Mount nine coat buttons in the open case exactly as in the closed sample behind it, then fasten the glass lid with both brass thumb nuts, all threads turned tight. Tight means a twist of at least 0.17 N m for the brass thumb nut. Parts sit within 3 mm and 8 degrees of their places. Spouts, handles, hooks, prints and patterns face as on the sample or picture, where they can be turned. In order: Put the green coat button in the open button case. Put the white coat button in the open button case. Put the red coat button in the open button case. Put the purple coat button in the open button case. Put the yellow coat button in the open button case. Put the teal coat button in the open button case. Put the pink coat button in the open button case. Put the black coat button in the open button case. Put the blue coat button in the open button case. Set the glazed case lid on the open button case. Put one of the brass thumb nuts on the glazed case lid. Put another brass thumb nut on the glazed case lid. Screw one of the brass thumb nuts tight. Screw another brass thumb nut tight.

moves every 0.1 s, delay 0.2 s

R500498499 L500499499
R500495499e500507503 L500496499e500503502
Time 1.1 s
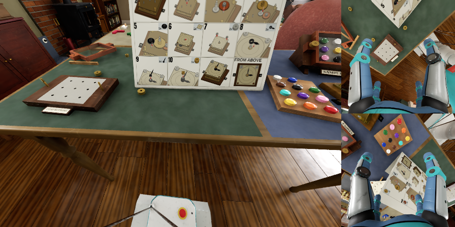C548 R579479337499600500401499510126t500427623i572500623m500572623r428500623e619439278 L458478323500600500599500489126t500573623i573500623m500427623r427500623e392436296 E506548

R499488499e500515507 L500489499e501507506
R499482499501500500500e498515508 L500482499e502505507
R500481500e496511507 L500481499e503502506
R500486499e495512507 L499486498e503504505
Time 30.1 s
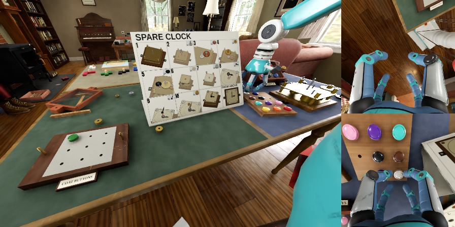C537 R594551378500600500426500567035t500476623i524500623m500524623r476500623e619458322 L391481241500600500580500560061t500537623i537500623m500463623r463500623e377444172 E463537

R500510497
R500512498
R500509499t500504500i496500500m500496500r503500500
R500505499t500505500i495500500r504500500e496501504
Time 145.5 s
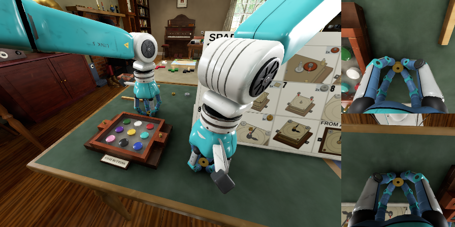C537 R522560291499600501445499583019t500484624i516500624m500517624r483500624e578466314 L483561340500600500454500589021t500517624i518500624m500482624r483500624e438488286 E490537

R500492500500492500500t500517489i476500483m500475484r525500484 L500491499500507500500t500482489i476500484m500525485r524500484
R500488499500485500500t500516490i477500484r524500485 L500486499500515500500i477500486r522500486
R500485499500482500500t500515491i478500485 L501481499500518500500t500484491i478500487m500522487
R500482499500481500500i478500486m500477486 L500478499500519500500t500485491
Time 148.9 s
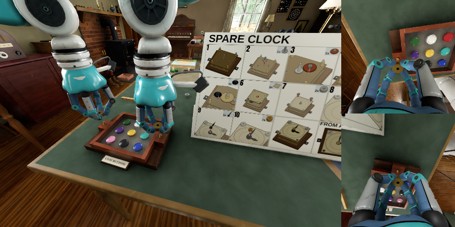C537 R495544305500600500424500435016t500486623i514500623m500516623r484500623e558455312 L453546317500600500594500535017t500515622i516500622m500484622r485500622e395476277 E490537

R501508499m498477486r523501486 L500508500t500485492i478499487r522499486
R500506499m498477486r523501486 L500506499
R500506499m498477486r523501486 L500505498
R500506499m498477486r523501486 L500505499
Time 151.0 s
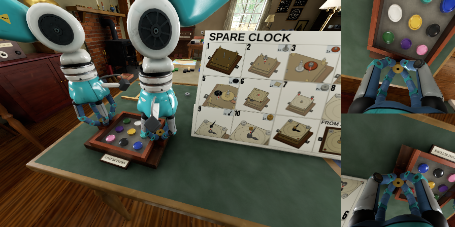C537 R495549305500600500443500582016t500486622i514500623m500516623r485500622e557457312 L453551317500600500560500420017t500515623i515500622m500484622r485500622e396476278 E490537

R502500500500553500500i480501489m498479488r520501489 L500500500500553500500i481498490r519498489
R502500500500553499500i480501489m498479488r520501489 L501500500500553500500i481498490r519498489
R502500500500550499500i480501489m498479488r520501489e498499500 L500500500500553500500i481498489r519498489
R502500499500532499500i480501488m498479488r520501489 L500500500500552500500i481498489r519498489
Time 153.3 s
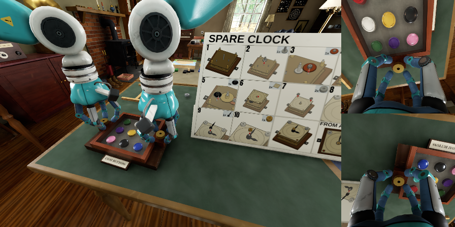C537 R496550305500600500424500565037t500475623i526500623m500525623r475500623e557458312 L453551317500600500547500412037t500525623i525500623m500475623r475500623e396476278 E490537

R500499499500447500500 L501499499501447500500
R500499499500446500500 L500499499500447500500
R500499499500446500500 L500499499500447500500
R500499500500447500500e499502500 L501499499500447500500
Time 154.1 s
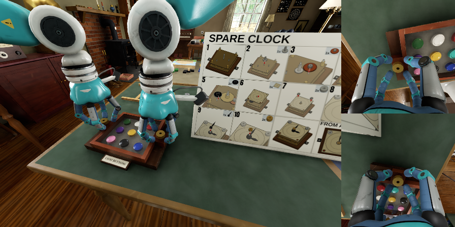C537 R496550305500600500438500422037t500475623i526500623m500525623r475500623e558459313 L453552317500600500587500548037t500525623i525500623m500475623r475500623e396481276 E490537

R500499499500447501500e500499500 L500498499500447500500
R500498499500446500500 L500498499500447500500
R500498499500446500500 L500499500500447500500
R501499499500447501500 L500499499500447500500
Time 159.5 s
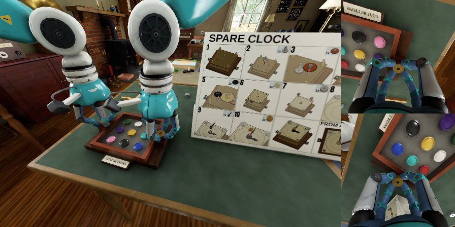C537 R496550306500600500540500592020t500483623i516500623m500516624r483500624e556456312 L453552317500600500426500433020t500517621i517500620m500484620r484500621e397473279 E490537

R500498499500478500500t500496499i504500499m500504499r496500499 L500497499500478500500
R500498499500459501500t500493500i508500500m500508500r493500500 L500498499500458500500t500501500
R501498499500449501500 L500499499500449500500t500503501i503500501m500496501r496500501
R501499499500447500500e500501501 L500499499500448500500t500504502i504500502m500495502r495500502
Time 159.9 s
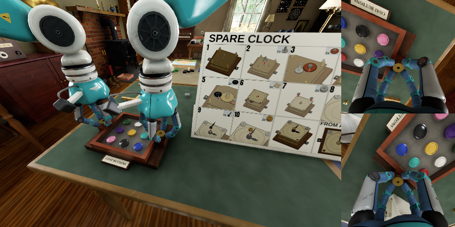C537 R495550306500600500510500600029t500478622i520500622m500520623r479500623e556457312 L453552317500600500451500413025t500520621i519500620m500482620r481500621e397473279 E490537

R500499500500447500500 L500499499500447500500t500504502i505500502m500494502r495500502
R499498500500447500500r499500500 L500499499501447500500t500503501i504500502m500496502r496500501
R500499499500447500500e499500500 L501499499501447500500r497500501
R500499499500447501500 L501498499500447500500m500498501
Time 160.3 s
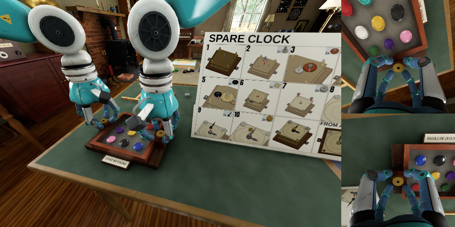C537 R496550306500600500436500577037t500475623i525500623m500525623r475500623e557458312 L453552317500600500528500404034t500524623i524500622m500476622r476500623e396475278 E490537

R500498499500447501500 L500498499500447500500t500501500
R501498499500447500500 L500499499500447500500i501500500
R500499499500447500500e500499500 L500499499500447500500
R500499499500447500500 L500499499500447500500
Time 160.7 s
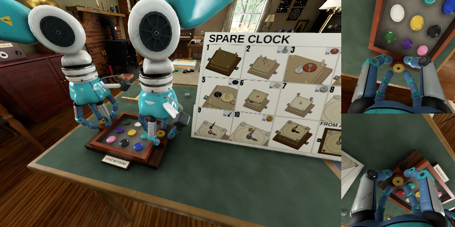C537 R496550306500600500400500508037t500475623i525500623m500525623r475500623e557459312 L453552317500600500588500452037t500525623i525500623m500475623r475500623e396477278 E490537

R500499499500447500500 L500499499500448500500
R500499499500447500500 L500499499501447500500
R500499500500447500500e500500500 L500498500501447501500
R500498500500447500500 L500498499500447500500
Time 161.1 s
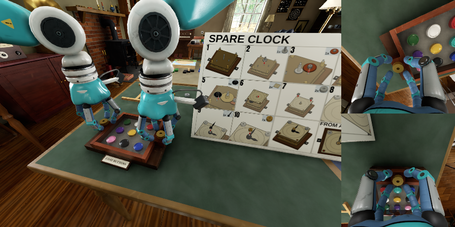C537 R495550306500600500425500434037t500475623i525500623m500525623r475500623e557460313 L453552317500600500596500529038t500525623i526500623m500475623r475500623e396480277 E490537

R500498499500447500500 L501498499500447500500
R501499499500447501500e500500500 L500499499500447500500
R501499499500447501500 L500499499500447500500
R500498499500447500500 L500499499500447500500
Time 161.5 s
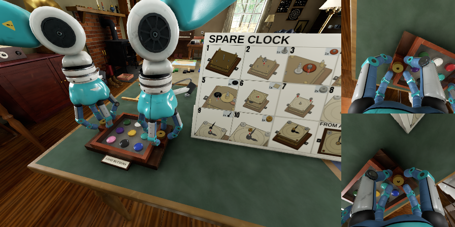C537 R496551306500600500494500400037t500475623i525500623m500525623r475500623e558460312 L453552317500600500546500589038t500525623i526500623m500475623r475500623e396483276 E490537

R500499499500447500500 L500499499500448500500
R500499500500447500500 L500499499500447500500
R500499499500447500500e499501500 L501499499500447501500
R500499499500447500500t500504500i496500500m500496500r504500500 L501499499501447501500t500497500i496500500m500504500r504500500
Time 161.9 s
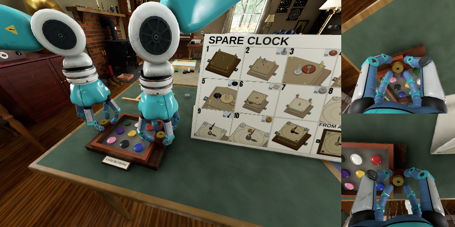C537 R496551306500600500567500426037t500475623i525500623m500525623r475500623e558461313 L453553317501600500469500595038t500525623i526500623m500475623r475500623e396486275 E490537

R500499499499447500500t500503499i495500498m500494498r505500498 L500499499500447500500t500498500i496500499m500504499r504500499
R500499499499451501500t500502500i498500500m500497500r503500500e500500500 L500499499500451500500t500493498i489500496m500511496r511500496
R500499499500469501500t500504499i495500498m500494498r506500498 L500499499500469500500t500499500i498500500m500502500r502500500
Rt500509497i488500495m500487495r512500495 Lt500495498i492500497m500508497r508500497
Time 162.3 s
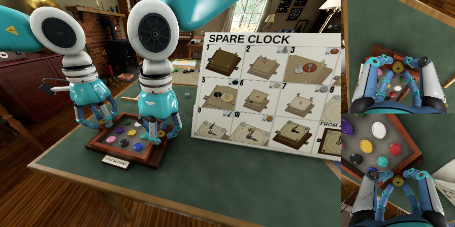C537 R496551306500600500600500494030t500478622i522500622m500521622r478500622e558461313 L453552317500600500412500547030t500522622i521500622m500479622r479500622e396490274 E490537

Rt500501500i499500500m500498500r502500500 Lt500501501i503500502m500497502r496500502
Rt500497501i503500502m500504501r496500502 Lt500497499i496500499m500504499r504500499
Rt500495502i506500503m500506502r494500503 Lt500502501i505500502m500495502r495500502
Rt500502501m500503501r496500501 Lt500498501i498500501m500502501r502500501
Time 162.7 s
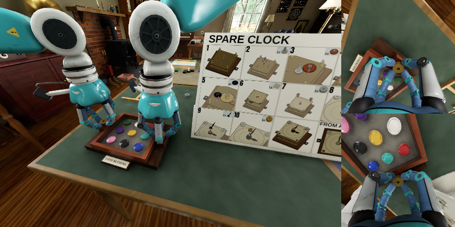C537 R495551306500600500600500503024t500481622i519500621m500518622r482500622e558460313 L453552317500600500407500538025t500520622i518500622m500482622r482500622e396490274 E490537

Lr502500501
R500499500t500505500 L501499499t500497501i497500501
Rt500505500 Lt500496500i496500500m500504500r505500500
Rt500505500 Lt500495500i495500500m500504500r500500501
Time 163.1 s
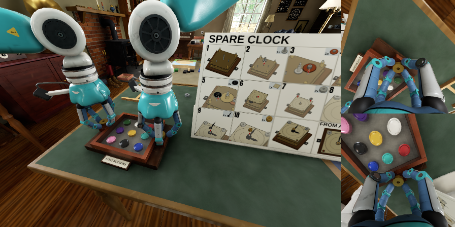C537 R495551306500600500600500503026t500482623i522500623m500522623r478500623e558460313 L453552317500600500408500538022t500518623i518500623m500483623r483500623e396490274 E490537

Rt500503500 Lt500499500i499500500m500501500r501500500
R501499499t500504497i492500497m500492497r508500497 Lt500494497i491500496m500508496r509500495
Rt500509494i484500493m500484493r516500493 Lt500489494i484500491m500516491r518500490
Rt500514492i479500490m500480490r520500490 Lt500485491i479500487m500520487r522500487
Rt500509495i491500496m500489495r509500496 Lt500486492m500520488
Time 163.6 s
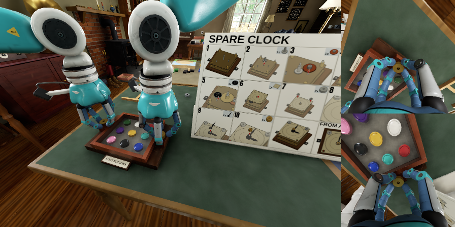C537 R495551306500600500600500503020t500485623i519500622m500519622r481500622e558460313 L453552317500600500408500538019t500517623i516500623m500485623r484500623e396490274 E490537

Ri493500497 Lm500519489
Li480500489r520500489
R500498499500511500500 L500498499500512500500
R500498499500532499500 L500498499500533500500
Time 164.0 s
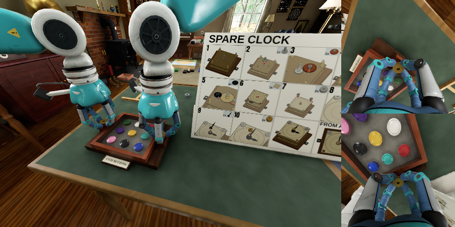C537 R496551306500600500600500503018t500486622i515500621m500517621r484500621e558460313 L453553317500600500408500538017t500516622i515500622m500486622r485500622e396490274 E490537

R500498499500548499500 L500498499500547500500
R500498499501553500500e500499500 L500498499500552500500
R500498499501553500500 L500498500500553500500e500490504
R500498499500553500500e500498500 L500498500500553500500
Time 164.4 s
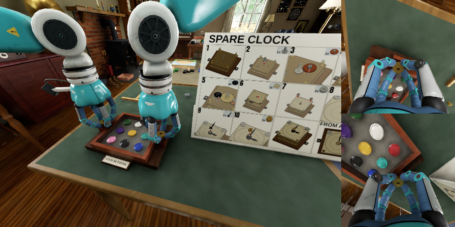C537 R496551306500600500588500453018t500486622i515500621m500517622r484500621e558461313 L453553317500600500438500579017t500516622i515500622m500486622r485500622e396487275 E490537

R500498499500553500500 L500498499500553500500
R500498500500553500500e500499500 L500498499500553500500
R500498500500553500500 L500498499500553500500e500489502
R500498499501553499500i491499496m500488494r509499496 L501498499500553500500
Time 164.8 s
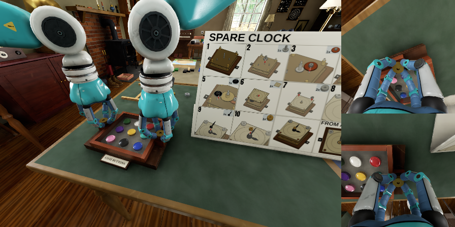C537 R496550306500600500529500404018t500486622i515500621m500517622r484500621e558459313 L453552317500600500513500599017t500516622i515500623m500486622r485500622e396483276 E490537

R500499499501553499500t500508496i492499496m500489495r508499496 L501498499500553500500
R500499499500553500500i492499496r508499496 L501499498500553499500
R500498500500553500500t500510495i490499495m500487494r510499496e500499500 L501498499500553499500
R499498500500553500500t500511494i488499493m500485492r512499494 L501498499499553500500
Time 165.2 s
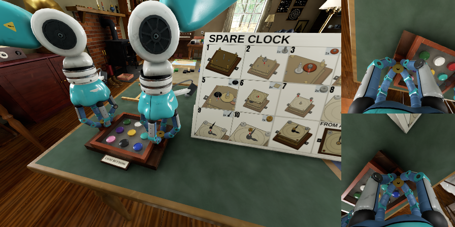C537 R496551306500600500452500412018t500486622i515500621m500517622r484500621e558460313 L453552317500600500580500560017t500516622i515500623m500485622r485500622e396480277 E490537

R499498500501552500500t500512493i486499492m500483491r513499493e497497499 L501498499500553500500
R500498500501553500500i486499492r513499493 L502498499500553500500
R499499500500553500500i487499493m500484492r513499493 L502498498500553500500
R499499499500553500500i487499493r513498493e499500500 L502499498499553500500
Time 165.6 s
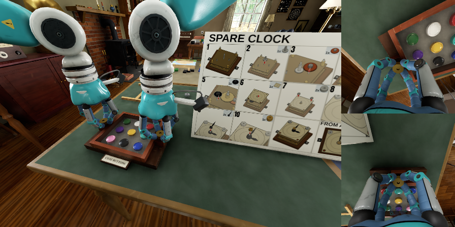C537 R496552306500600500404500472017t500486622i515500620m500516621r484500621e557460312 L453554317500600500599500486017t500515622i515500623m500485622r485500622e396478277 E490537

R499498499500553500500i487498493m500485492r513498493 L501498498499553500500
R499498499500553500500i487498493r513498493e497496500 L501498498500553500500
R500498500500553500500i487498493r513498493 L501498499500553500500
R500498500501553500500i487498493r513498493 L502498499500553500500
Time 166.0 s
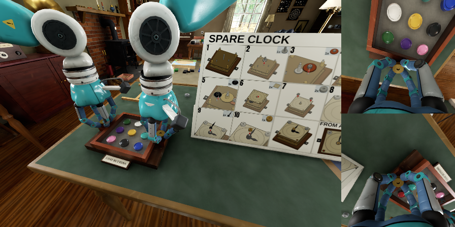C537 R496551306500600500413500549017t500486622i515500620m500516621r484500621e557458312 L453552317500600500559500419017t500515622i515500623m500485622r485500623e397476278 E490537

R500498500501553500500t500510495i490498495m500488494r510498495 L501498499500553500500
R500498499500553500500t500508496i493498497m500491496r507498497e498499500 L501498499499553500500e502493501
R500499499500553500500i493498497r508498497 L501498499499553500500
R500499499500553500500i493498496m500490495r508497496 L501498499500553500500
